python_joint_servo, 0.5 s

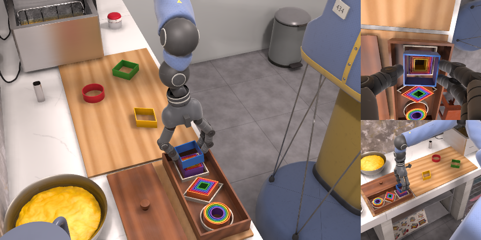R joints 103 20 -108 100 -70 17 -2, 722 25 98, -11 10 -99, -98 12 13, 63, tips 0 -43 176, 15 42 178, -15 42 178. Torso joints 641. Base. Camera 1139 753 958, -35 -66 -67, -88 47 0
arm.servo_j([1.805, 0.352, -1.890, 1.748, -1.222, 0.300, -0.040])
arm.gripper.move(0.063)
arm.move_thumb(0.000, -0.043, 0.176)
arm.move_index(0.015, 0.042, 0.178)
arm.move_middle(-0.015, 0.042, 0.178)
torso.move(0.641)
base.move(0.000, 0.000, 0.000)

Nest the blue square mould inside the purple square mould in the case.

arm.servo_j([1.797, 0.356, -1.889, 1.750, -1.213, 0.291, -0.036])
arm.gripper.move(0.048)
arm.move_thumb(0.000, -0.039, 0.176)
arm.move_index(0.015, 0.039, 0.177)
arm.move_middle(-0.015, 0.039, 0.178)
